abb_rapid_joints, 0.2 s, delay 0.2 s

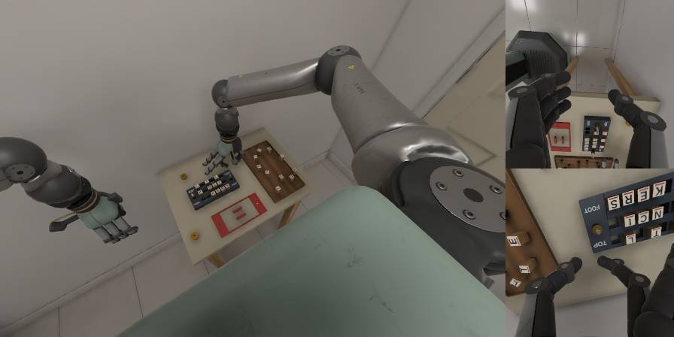R joints 87 36 -105 92 -70 -2 66, 545 -194 880, 0 5 -100, 18 98 5, 21, tips 0 -20 145, 23 103 129, 0 18 146, -23 101 131. L joints 103 41 -115 114 -71 2 -18, 472 200 948, 0 0 -100, 100 0 0, 52, tips 0 35 145, 23 -34 147, 0 -34 147, -23 -34 147. Torso joints 786. Base. Head -31 56. Camera 117 -37 1501, 48 -29 -83, -52 -85 0
T_ROB_R: MoveAbsJ [86.9,36.3,-105.4,92.0,-70.2,-1.8,65.8], vmax, fine, tool0;
T_ROB_R: g_MoveTo 20.6;
T_ROB_R: Set_thumb [0.0,-19.8,144.6];
T_ROB_R: Set_index [23.0,102.5,129.2];
T_ROB_R: Set_middle [0.0,18.5,146.2];
T_ROB_R: Set_ring [-23.0,100.6,131.0];
T_ROB_L: MoveAbsJ [102.9,40.5,-115.0,114.0,-70.9,2.3,-18.5], vmax, fine, tool0;
T_ROB_L: g_MoveTo 51.8;
T_ROB_L: Set_thumb [0.0,35.4,145.0];
T_ROB_L: Set_index [23.0,-34.1,146.5];
T_ROB_L: Set_middle [0.0,-34.1,146.5];
T_ROB_L: Set_ring [-23.0,-34.1,146.5];
Set_torso [786.0];
Set_base [0.0,0.0,0.0];
Set_head [-31.4,55.7];

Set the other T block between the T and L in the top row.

T_ROB_R: MoveAbsJ [88.1,47.5,-107.4,91.1,-68.7,0.1,60.4], vmax, fine, tool0;
T_ROB_R: g_MoveTo 20.5;
T_ROB_R: Set_thumb [0.0,-19.5,144.5];
T_ROB_R: Set_index [23.0,102.2,129.8];
T_ROB_R: Set_ring [-23.0,103.1,128.5];
T_ROB_L: MoveAbsJ [103.0,40.5,-115.0,114.0,-71.0,2.4,-18.5], vmax, fine, tool0;
T_ROB_L: g_MoveTo 51.5;
T_ROB_L: Set_thumb [0.0,34.7,145.2];
T_ROB_L: Set_index [23.0,-34.2,146.5];
T_ROB_L: Set_middle [0.0,-34.2,146.5];
T_ROB_L: Set_ring [-23.0,-34.2,146.5];
Set_torso [785.1];
Set_base [0.0,0.1,0.0];
